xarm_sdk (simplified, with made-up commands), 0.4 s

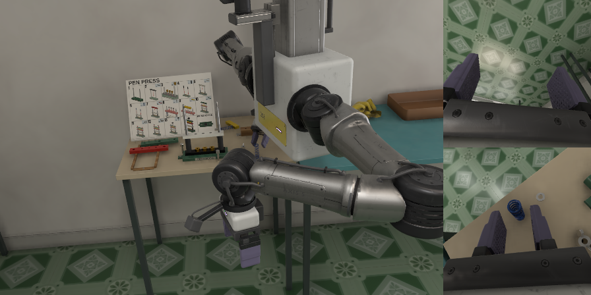R -34 -439 820, 56 55 -61, 70 -71 0, 36. L 340 420 1050, 0 0 -100, 0 -100 0, 94. Base. Camera 545 1091 1628, -23 -86 -45, -95 30 -8
right.set_servo_cartesian([-34.3, -439.4, 819.8, -179.6, -52.0, 44.2])
right.set_gripper_position(323)
left.set_servo_cartesian([340.3, 419.8, 1049.5, -180.0, 0.0, 0.0])
left.set_gripper_position(850)
base.move(0.0, 0.0, 0.0)

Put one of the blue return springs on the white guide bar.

right.set_servo_cartesian([-19.4, -425.1, 812.5, -179.6, -52.1, 44.2])
left.set_servo_cartesian([340.4, 419.9, 1049.6, -180.0, 0.0, 0.0])
base.move(-0.1, 0.0, 0.0)
